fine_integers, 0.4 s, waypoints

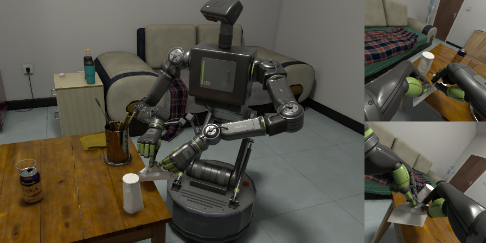R 558 -96 679, 47 17 -87, 87 6 49, 0, tips 13 42 125, 18 52 126, 7 44 66, -10 42 59, -21 41 54. L 552 -61 682, 6 -78 -63, -100 -6 -1, 0, tips 14 -40 125, 16 -52 126, 7 -45 64, -10 -42 57, -22 -41 52. Camera 1427 360 1323, -84 -33 -43, -39 92 5
55811,-9605,67876,18833,20982,6706,0,1255,4157,12461,1753,5208,12571,650,4441,6614,-956,4156,5935,-2122,4052,5388,55241,-6097,68242,17494,-16528,8465,0,1369,-3963,12519,1644,-5227,12584,671,-4478,6438,-1050,-4190,5728,-2187,-4147,5221

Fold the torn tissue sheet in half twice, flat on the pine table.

55209,-8117,68903,21079,20578,8416,0,1585,4875,12257,1825,4495,12322,652,4442,6605,-974,4105,5986,-2126,4048,5459,54742,-4718,69975,18195,-18299,6637,55,1522,-5134,12200,1777,-4372,12307,672,-4450,6497,-1047,-4176,5739,-2131,-4058,5287
